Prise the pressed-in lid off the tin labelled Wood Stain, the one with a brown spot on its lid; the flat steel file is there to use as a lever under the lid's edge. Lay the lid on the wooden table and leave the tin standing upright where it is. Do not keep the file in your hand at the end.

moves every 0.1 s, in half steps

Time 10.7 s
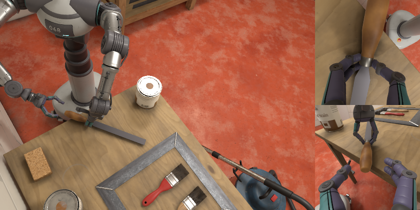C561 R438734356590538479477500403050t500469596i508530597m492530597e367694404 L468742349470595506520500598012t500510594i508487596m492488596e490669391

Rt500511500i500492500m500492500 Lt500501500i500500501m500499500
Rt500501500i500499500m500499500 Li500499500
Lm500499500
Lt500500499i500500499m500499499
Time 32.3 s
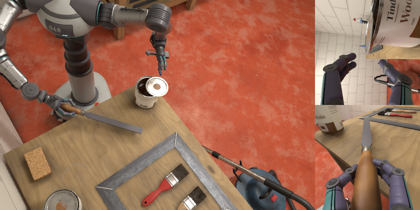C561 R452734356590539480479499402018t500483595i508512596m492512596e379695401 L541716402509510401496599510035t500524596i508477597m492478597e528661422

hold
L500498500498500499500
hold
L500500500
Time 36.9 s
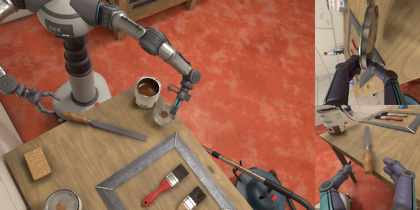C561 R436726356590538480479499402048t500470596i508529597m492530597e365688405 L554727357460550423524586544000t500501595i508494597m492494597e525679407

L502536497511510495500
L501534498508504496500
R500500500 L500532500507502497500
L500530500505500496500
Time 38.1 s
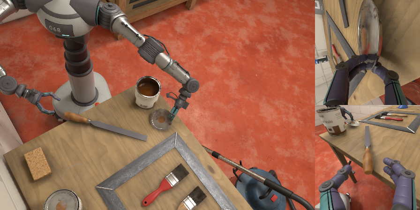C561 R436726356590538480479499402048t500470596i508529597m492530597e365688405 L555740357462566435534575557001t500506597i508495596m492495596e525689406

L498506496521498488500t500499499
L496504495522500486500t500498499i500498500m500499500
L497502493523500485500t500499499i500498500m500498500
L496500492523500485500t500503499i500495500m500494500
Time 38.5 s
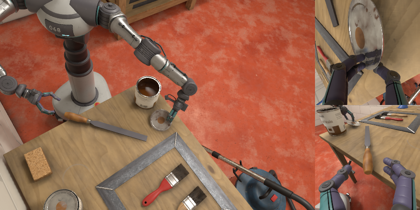C561 R436726356590538480479499402048t500470596i508529597m492530597e365688405 L554741356470579447540561568006t500508597i508490596m492492596e521687402

L496502492522500486500t500509498i500491500m500489500
L497502493522500486500t500514498i500486500m500485500
L499500494521500488500t500514499i500486500m500487500
L501500496520500490500t500511500i500489500m500489500
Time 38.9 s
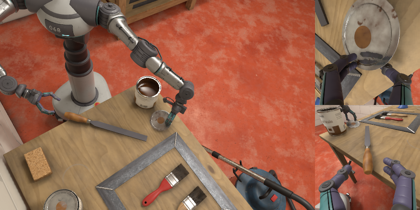C561 R436726356590538480479499402048t500470596i508529597m492530597e365688405 L554741355478589461545545577033t500522595i508477596m492478596e518687399

L502500497517500490500t500506501i500495501m500495501
L506500499513500492500i500499501
L508498499512500494500
L512498501i500501500m500501500
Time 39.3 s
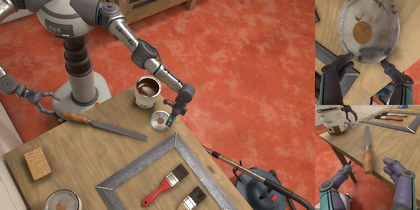C561 R436726356590538480479499402048t500470596i508529597m492530597e365688405 L555742354483594470548534581041t500526596i508474597m492474597e519690400

L510498503
L506498502
hold
hold
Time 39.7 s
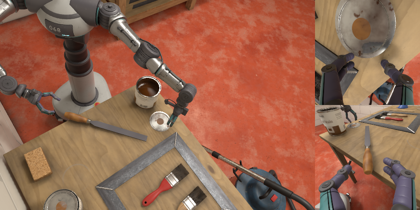C561 R436726356590538480479499402048t500470596i508529597m492530597e365688405 L557741355483594470548534581040t500526596i508475597m492475597e521692402

L503478507t500502500i500498500m500498500
L505454511t500505500i500495500m500495500
L504440508t500508500i500491500m500491500
L504438505t500508500i500492500m500492500
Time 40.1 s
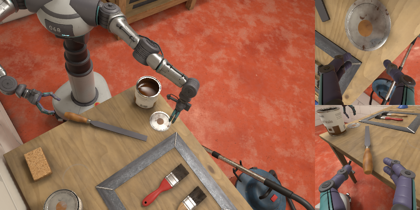C561 R436726356590538480479499402048t500470596i508529597m492530597e365688405 L557732356483594470548534581052t500532596i508469597m492469597e520686401

L500432503
L497426498
L496432495
L497442493
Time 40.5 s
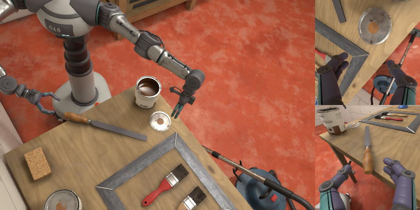C561 R436726356590538480479499402048t500470596i508529597m492530597e365688405 L557717355483594470548534581059t500536596i508465597m492465597e520679402

L495448494e533518529
L496466499e527518527
Le512508514
hold
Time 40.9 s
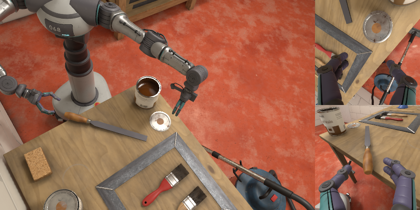C561 R436726356590538480479499402048t500470596i508529597m492530597e365688405 L556711355483594470548534581059t500536596i508465597m492465597e526681407

hold
hold
hold
hold
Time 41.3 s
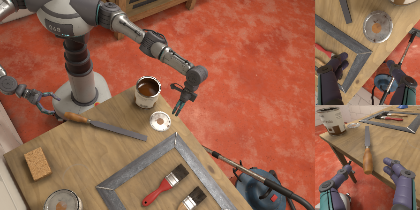C561 R436726356590538480479499402048t500470596i508529597m492530597e365688405 L556711355483594470548534581059t500536596i508465597m492465597e526681407

hold
hold
hold
hold
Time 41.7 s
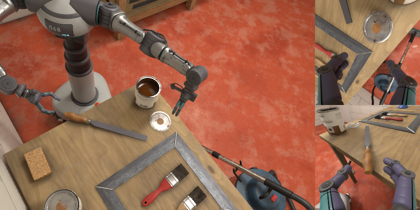C561 R436726356590538480479499402048t500470596i508529597m492530597e365688405 L556711355483594470548534581059t500536596i508465597m492465597e526681407

done
